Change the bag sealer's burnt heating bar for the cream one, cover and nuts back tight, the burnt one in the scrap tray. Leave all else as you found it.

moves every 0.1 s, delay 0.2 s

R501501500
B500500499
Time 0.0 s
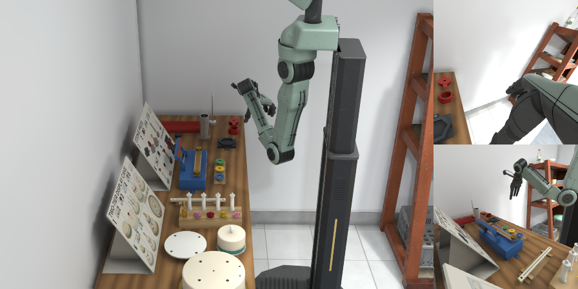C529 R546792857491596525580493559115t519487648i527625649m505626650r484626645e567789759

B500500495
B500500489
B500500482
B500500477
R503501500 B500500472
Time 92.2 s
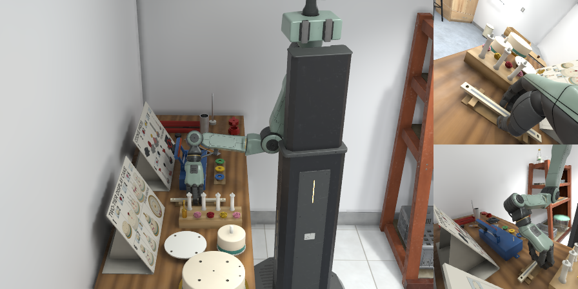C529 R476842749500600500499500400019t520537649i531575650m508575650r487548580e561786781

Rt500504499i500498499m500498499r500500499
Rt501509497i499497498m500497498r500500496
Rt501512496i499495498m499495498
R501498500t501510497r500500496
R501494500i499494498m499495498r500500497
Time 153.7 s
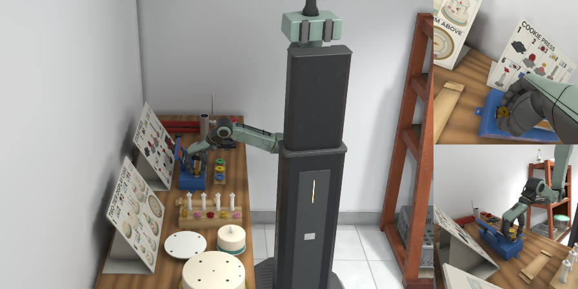C529 R474826783500600500407500536025t520534649i531578650m508578650r487548580e591790781

R501500500t500503500i500499500m500497500
R500501500t500505500i500496500m500495500
R499501501500503500500m500496500
R500501501500507500500t500500499i500496501
R501501500501512500500t501515496i499496499m500495498r500500498
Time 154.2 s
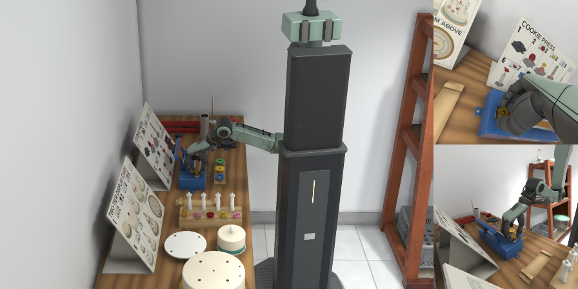C529 R473826783500600500407500537021t519535649i531576650m508575650r487548580e591790781

R501501500501518500500t503527491i499491497m499489495r500500496
R500501500500525500500t504531489i498490495m499488494
R500500500500531500500t505527491m499489495r500500496
R500500500500534501500t508527491m500489495r500500497
R499500500501533500500t510529490i498488496m500489495r500500497
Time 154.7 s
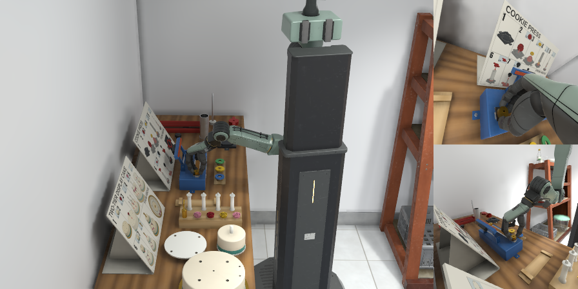C529 R474826783501600500425501566016t515538648i531574649m507572649r487548576e587790781

R499500501501528500500r500501497
R499500501500522500500
R500499501500513500500t514527492i498491498m500489496r500501497
Rt514525492i498493498m500490496r500501497
Rt514522493i498494498m500491496r500501497
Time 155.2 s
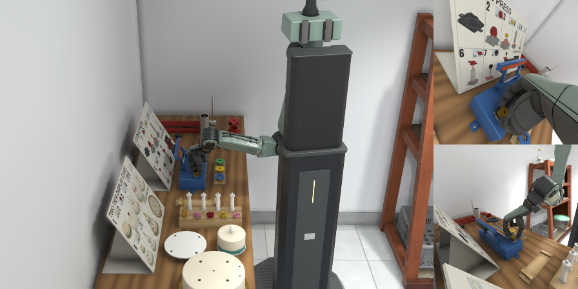C529 R473826783500600500466500594015t513538648i531572649m508573649r487549572e574789777

Rt512518495i498496498m499493497r500501498
Rt509513497i498497499m500495498
R500500502500499500500t502505499i499499500m500498499r500500501
R501500502500497500500t498500500i500499500m501500500
R501496501500499500500i501500500m500501500
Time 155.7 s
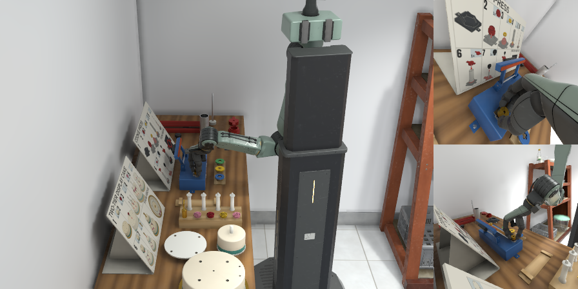C529 R473826783500600500467500594017t517537649i531574649m508573650r487550568e573789777

R501492500500502500500t499501499
R502486500500500501500t499501499i500501500m500502500
R504481500501495502500t500498499i500503500m500503500
R509479500501487503500t501494500i499507500m500506500r500499504
R513478500502480504500t503492500i499510500m500509500r500499506
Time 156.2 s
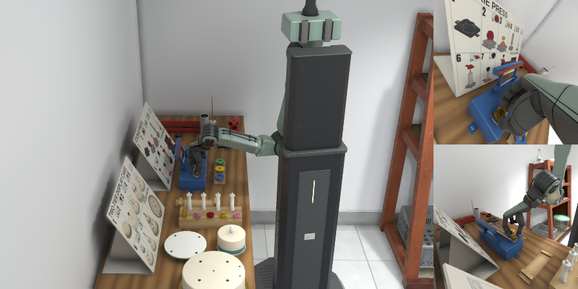C529 R473821783499600500464499593020t516536648i532575649m508575650r487550569e573789777

R515479500502477506500t503490500i499512500m500511500r500499507
R515481500502476506500t502491500i500511500m500510500r500499506
R515483500502476506500i500506500
R514484500502476506500r500500502
R512488500501481505500t501499500m500501500r500500501
